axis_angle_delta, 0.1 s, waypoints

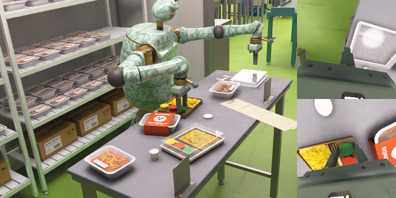R 365 -404 47, 0 0 -100, -16 -99 0, 50. L 624 257 75, 0 0 -100, -19 -98 0, 0. Base. Camera 840 -1814 721, -39 84 -38, 92 38 -9

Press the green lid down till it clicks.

right position: 0.0 0.0 1.2; rotation: -0.14 -0.72 -0.68 0.5
left position: -0.1 0.0 0.1
base: 0.0 0.0 0.0
